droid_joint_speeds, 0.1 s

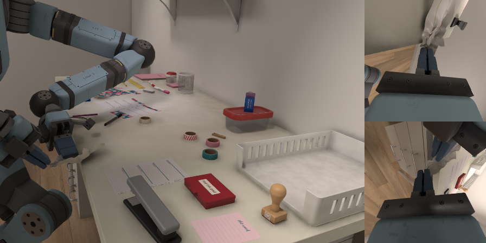R joints 54 35 -87 129 -152 62 -45, 412 -16 28, 40 54 -74, 44 59 67, 2. L joints 72 32 -116 131 -7 -73 8, 426 55 17, 75 -40 -53, 46 -25 85, 2. Torso joints 166. Camera 905 -485 341, -31 90 -32, 94 34 6

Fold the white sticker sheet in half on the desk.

[0.19, -0.09, 0.04, -0.26, 0.37, -0.28, -0.36, 1.00, 0.12, 0.22, 0.02, 0.09, 0.07, 0.16, -0.06, 1.00, 0.000]
